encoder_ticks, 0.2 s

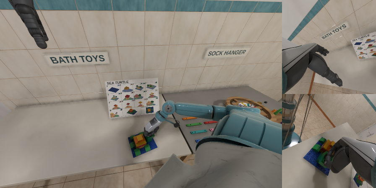R joints -9 66 -12 117 86 -54 -54, 310 -295 70, 1 0 -100, 32 95 0, 0, tips 17 38 107, 19 51 107, 6 43 74. L joints 122 -5 -57 62 64 -114 59, 472 -32 599, 0 0 -100, -100 0 0, 96, tips 15 12 123, 21 -106 124, 4 -106 125. Torso joints 385. Base. Camera 110 -54 634, 61 -50 -62, -63 -77 0
1945,2794,1910,3378,3024,1435,1433,0,17,38,107,19,51,107,6,43,74,3434,1993,1397,2755,2778,751,2715,96,15,12,123,21,-106,124,4,-106,125,385,0,0,2048

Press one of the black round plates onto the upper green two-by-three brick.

1947,2786,1902,3368,3018,1437,1425,0,18,40,106,19,50,107,6,44,75,3434,1992,1397,2752,2777,752,2714,96,15,12,123,21,-106,124,4,-106,125,385,0,0,2048
